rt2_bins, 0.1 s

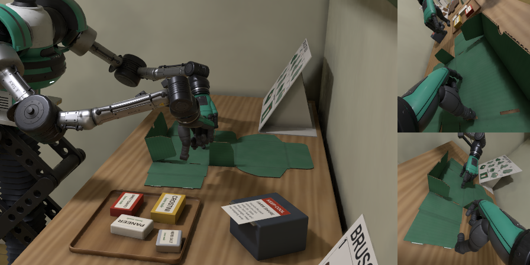R 570 -236 72, 2 6 -100, 17 98 6, 30, tips 16 16 107, 16 78 108, 6 44 74, -10 40 66, -21 39 60. L 554 48 14, 10 2 -99, -27 96 -1, 60, tips 13 4 124, 14 -99 125, 6 -44 73, -10 -41 65, -21 -39 59. Base. Camera 770 -1414 533, -14 94 -32, 99 16 2

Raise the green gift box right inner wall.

0 121 120 117 128 128 131 174 128 128 128 128 128 128 128 128 128 128 128 128 128 128 128 128 128 128 128 128 128 99 128 128 128 128 128 128 128 128 128 128 128 128 128 128 128 128 128 128
